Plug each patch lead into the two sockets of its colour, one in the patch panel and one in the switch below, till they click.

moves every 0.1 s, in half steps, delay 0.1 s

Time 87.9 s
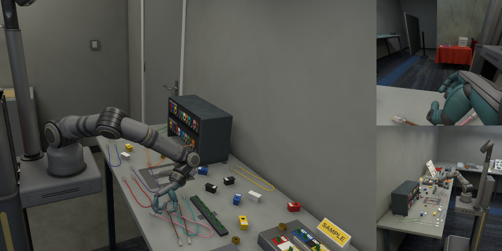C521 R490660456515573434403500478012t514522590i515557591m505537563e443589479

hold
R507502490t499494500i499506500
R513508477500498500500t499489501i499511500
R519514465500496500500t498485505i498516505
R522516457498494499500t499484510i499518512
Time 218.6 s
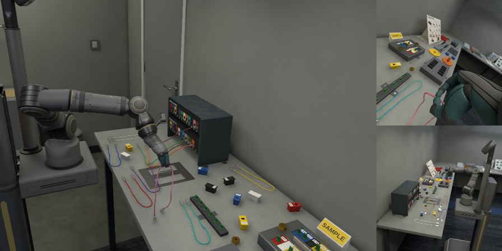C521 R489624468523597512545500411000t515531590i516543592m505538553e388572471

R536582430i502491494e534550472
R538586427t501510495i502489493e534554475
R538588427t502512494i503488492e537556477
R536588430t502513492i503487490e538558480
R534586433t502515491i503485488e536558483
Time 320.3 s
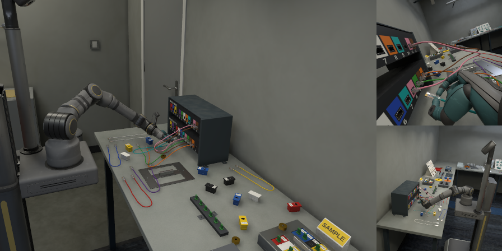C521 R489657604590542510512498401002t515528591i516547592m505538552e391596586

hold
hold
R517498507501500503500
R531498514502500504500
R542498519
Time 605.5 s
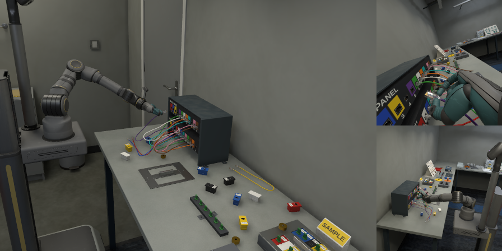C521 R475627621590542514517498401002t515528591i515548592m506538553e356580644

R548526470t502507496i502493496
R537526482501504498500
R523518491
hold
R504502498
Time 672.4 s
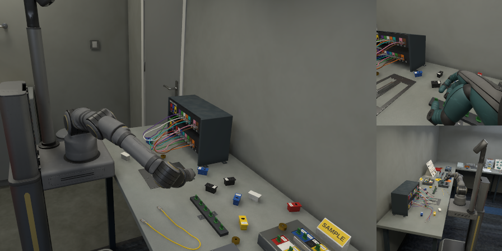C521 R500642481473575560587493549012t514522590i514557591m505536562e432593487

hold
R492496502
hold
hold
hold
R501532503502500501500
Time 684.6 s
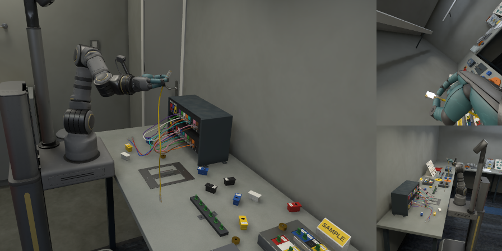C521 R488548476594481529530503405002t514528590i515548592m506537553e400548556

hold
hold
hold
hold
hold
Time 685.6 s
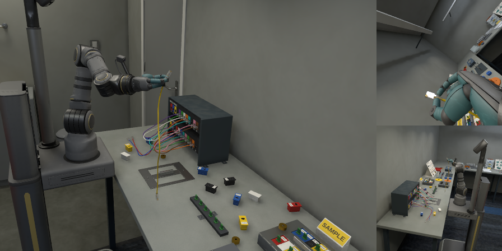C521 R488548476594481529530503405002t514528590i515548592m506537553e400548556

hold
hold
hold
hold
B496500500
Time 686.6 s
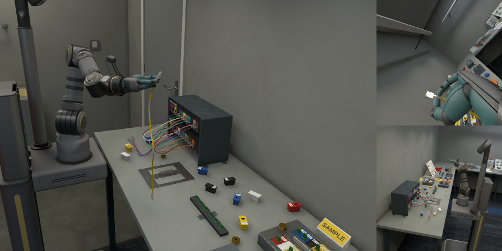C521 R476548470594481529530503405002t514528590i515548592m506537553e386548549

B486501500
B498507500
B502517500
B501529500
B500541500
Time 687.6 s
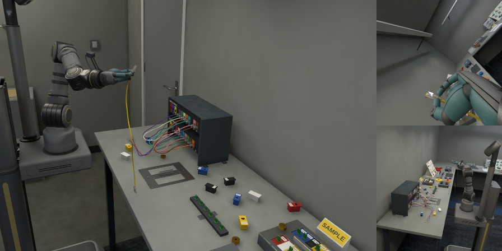C521 R456548497594481530530503405002t514528590i515548592m506537553e366548580

B500568499
B500564499
B500558500
B499551500
B500542500
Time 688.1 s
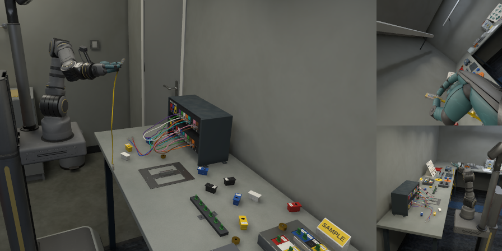C521 R440547527594481529530502405002t514528590i515548592m506537553e351548608

B500532500
B500521500
hold
hold
hold
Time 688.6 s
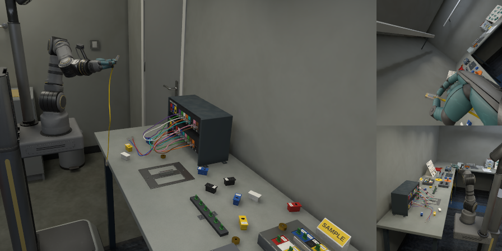C521 R434547538594481529530502405002t514528590i515548592m506537553e346548617

hold
hold
hold
hold
hold
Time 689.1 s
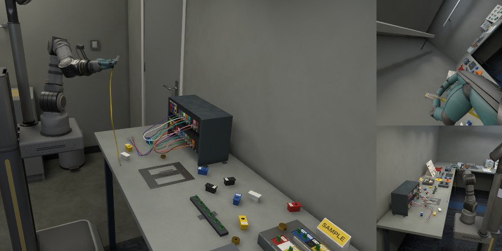C521 R435548537594481529530503405002t514528590i515548592m506537553e346548617

hold
hold
hold
hold
hold
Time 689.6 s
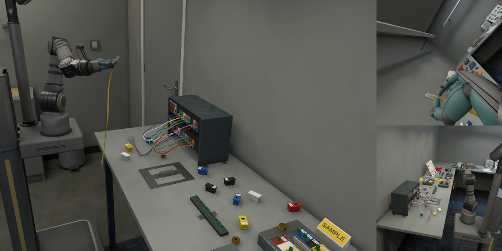C521 R435548537594481529530503405002t514528590i515548592m506537553e346548617

hold
hold
hold
hold
hold
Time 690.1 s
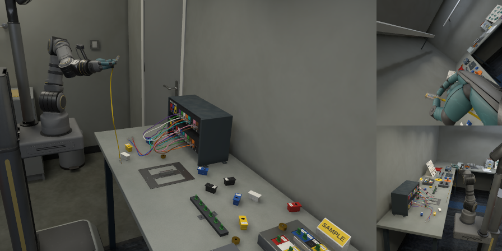C521 R435548537594481529530503405002t514528590i515548592m506537553e346548617

hold
hold
hold
hold
hold
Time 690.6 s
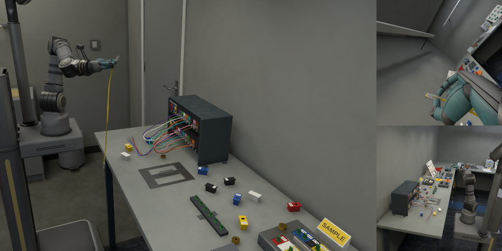C521 R435548537594481529530503405002t514528590i515548592m506537553e346548617

hold
hold
hold
hold
hold
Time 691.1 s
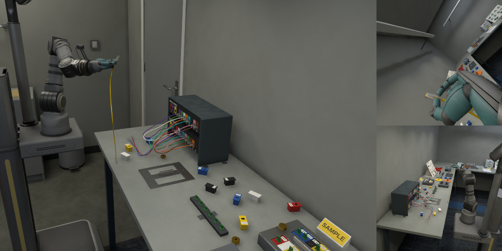C521 R435548537594481529530503405002t514528590i515548592m506537553e346548617

hold
hold
hold
hold
hold
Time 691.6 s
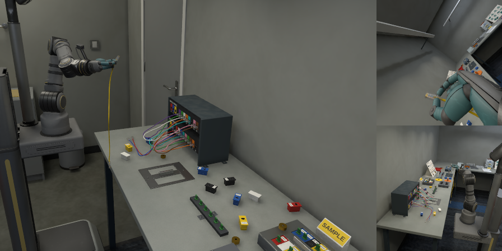C521 R435548537594481529530503405002t514528590i515548592m506537553e346548617

hold
hold
hold
hold
hold
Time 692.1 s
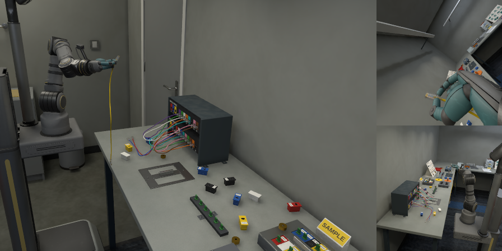C521 R435548537594481529530503405002t514528590i515548592m506537553e346548617

hold
hold
hold
hold
hold
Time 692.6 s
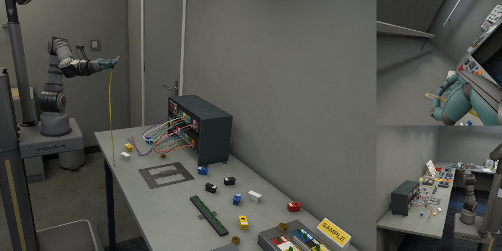C521 R435548537594481529530503405002t514528590i515548592m506537553e346548617

Ri502492495
hold
hold
hold
hold
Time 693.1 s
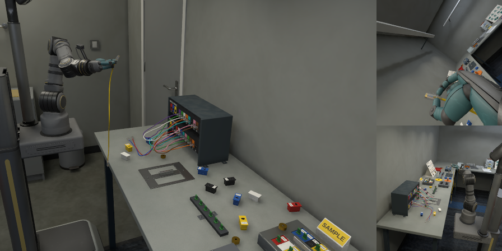C521 R435548537594481529530503405002t514528590i516548592m506537553e346548617

hold
hold
hold
hold
hold
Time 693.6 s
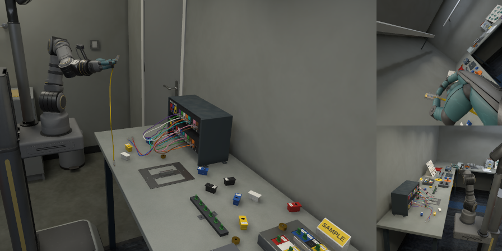C521 R435548537594481529530503405002t514528590i517548592m506537553e346548617

hold
hold
hold
hold
hold
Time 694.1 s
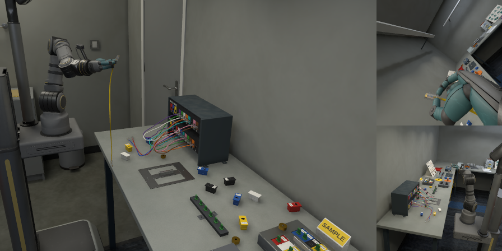C521 R435548537594481529530503405002t514528590i517548592m506537553e346548617

hold
R507496529
R510490560500502500500
R516484593497502501500
R518480615497504501500
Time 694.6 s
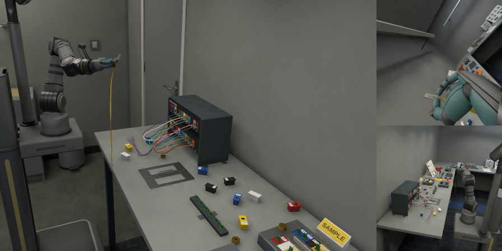C521 R436546545594481529530502405002t514528590i517548592m506537553e345550624

R519480632497504501500e469560609
R516478649497504501500e454572609
R513480669497506501500e431582603
R508480683497506501500e404582580
R500482687497506501500e385568544
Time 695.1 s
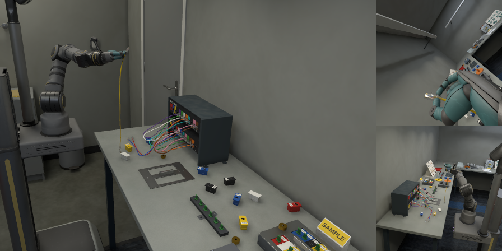C521 R439542575595483526526501403002t514528590i517548592m506537553e335564644

R495486684500506500500
R496492679500506500500
R500498677498508499500
R508504668
R518510661500506500500e488494489
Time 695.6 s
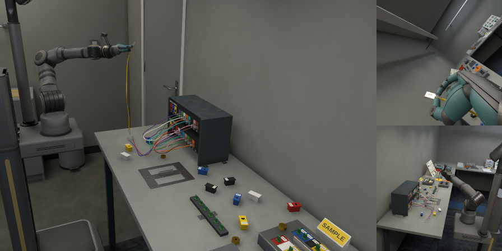C521 R439541608596483522522500402002t514528590i517548592m506537553e316569643

R533516649500506500500
R545520640502506501500
R553522621500506500500
R552520601
R548516579499504502500
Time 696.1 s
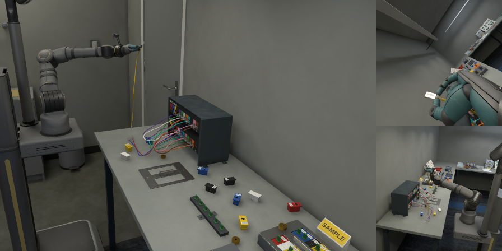C521 R447544639597482517517500401002t514528590i517548592m506537553e321568645

R542518563e549508521
R529534542e530520523
R519558522
R504588508500498500500
R495612497500496500500
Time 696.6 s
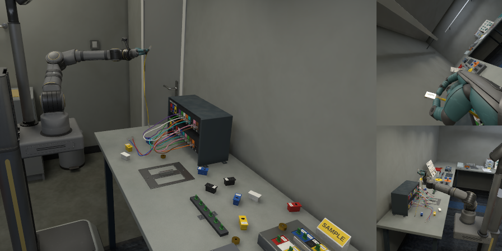C521 R452553648597483516516499401002t514528590i517548592m506537553e327573650

R481626485500494500500
R469630474502490501500t502509496i501491495
R457628463501488503500t502510495i501490494e442566514
R452626457501490506500t502512494i501488493e442544499
R460628463500498514500t502513492i501487491e459510489
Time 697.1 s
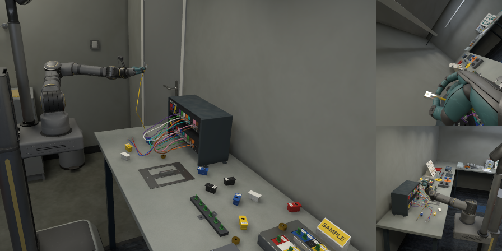C521 R446579644596483522523500403002t514528590i518548592m506537553e317586655

R472632471500510522500t502515491i501486490
R487636484498522530500t503516491
R498642492498532538500
R508646498497538544500i503485490
R514648500497538547500
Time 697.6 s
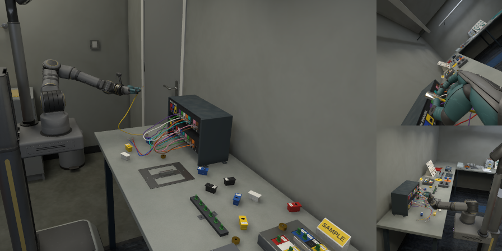C521 R442608640600503508508502400002t514528591i515548592m506537553e321581654

R527640504498532545500
R539630503499520543500e596512520
R557618502501506537500
R571608503502496536500
R580602504505488532500
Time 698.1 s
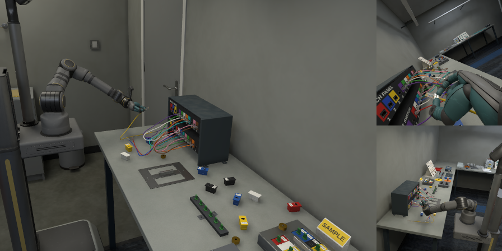C521 R449633640596528495494500400002t514528590i516548592m506537553e337582657

R585598503505486532500
R581594502506484531500
R574584502506486526500
R559566502505488521500
R542546502503490514500
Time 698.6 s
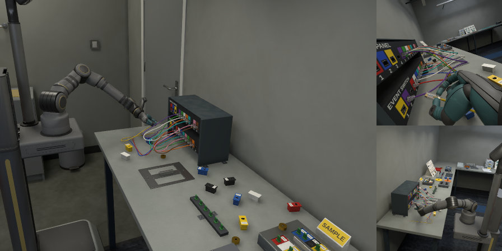C521 R466654642588548504503503400002t514528590i516548592m506537553e359589657

R524526500502494508500
Rt502514492i502487491
Rt501510495i501491494
Rt501507497i501493496
hold
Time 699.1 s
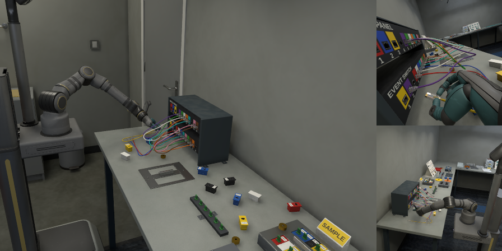C521 R469657642586551507505504400002t514528590i515548592m506537553e362590656

hold
hold
hold
hold
hold
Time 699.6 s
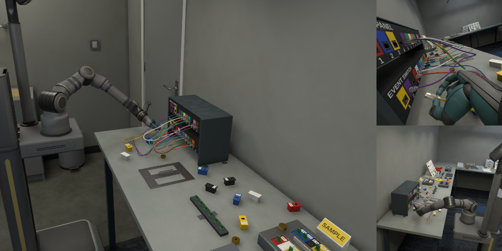C521 R469657642586551507505504400002t514528590i516548592m506537553e362590656

R517500507501500498500
R536500515501500496500
R547500520
R547500520501502496500
R533500515
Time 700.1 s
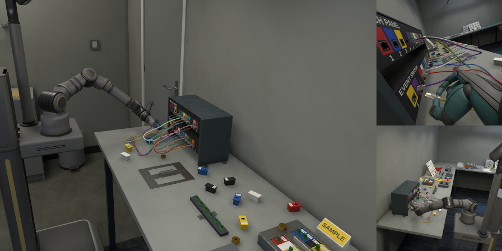C521 R475657645587549507505504400002t514528590i516548592m506537553e367593656

R522500510
R514500505501500498500
R509500501500498500500
R504500501498496511500
R501498498496496524500
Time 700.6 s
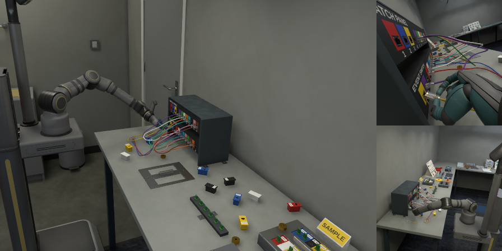C521 R478657646587550507505504400002t514528590i516548592m506537553e369595655

R499496497493496539500
R501492498492498548500
R501490498492494543500
R503488499493490534500e520472475
R503488499494478527500e504472483
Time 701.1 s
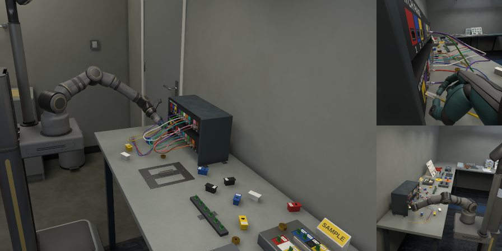C521 R477657646572570506507501400002t514528590i516548592m506537553e375588649

R503490499493470524500e499468484
R503490499497480512500
R502492501501498498500
R503494502502500497500
R503498499499492504500
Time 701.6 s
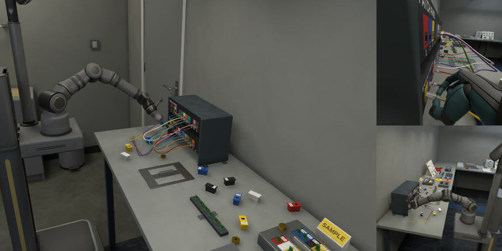C521 R477655647564576511518499402002t514528591i516548592m506537553e375584647

R505496496497480512500
R503498495494474515500e503480485
R503498495495472514500
R503498495495472511500e496484492
R506498495498478506500
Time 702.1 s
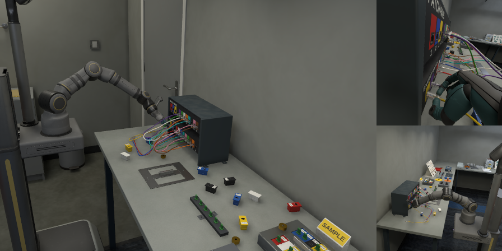C521 R478655646555582518533499406002t515528591i516548592m506537553e376580644

hold
R504500498500500500500
R504502501499510497500t501508496i501492495
R506502499501512496500t501510495i501491494
R506500499t501511494i501489493
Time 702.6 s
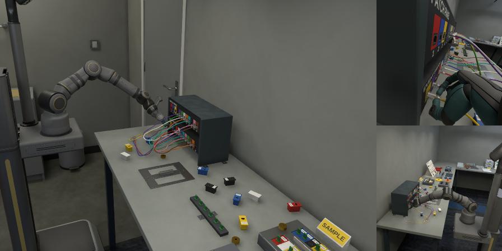C521 R478655646554582519535498406002t515528591i516548592m506537553e376580644

R507498497t502513493i502488492
Rt502514492i502487491
Rt502516491i501486490
hold
hold
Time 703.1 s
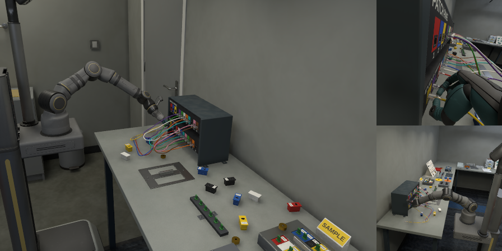C521 R479655646555581518533498406002t514528591i516548592m506537553e376581644

hold
hold
R501504498495504494500t503515492i503487492
R501506498487508487500t502512494i502490494
R503504499484510481500t502510495i502492495
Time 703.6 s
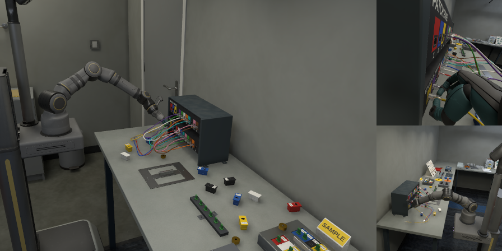C521 R479655646558580515532495405002t514528591i515548592m506537553e375582646

R504502498485510480500t502508496i502493496
R506498499491506484500t502507496i501494496
R504500501496504488500t501506497
Rt501505498i500495497
hold
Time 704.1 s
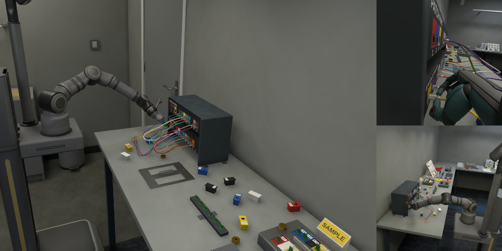C521 R479655646566575508527486405002t513528590i516548592m506537553e373588651

Ri501496498
hold
Rt502505499
Rt502504499
Rm500500501
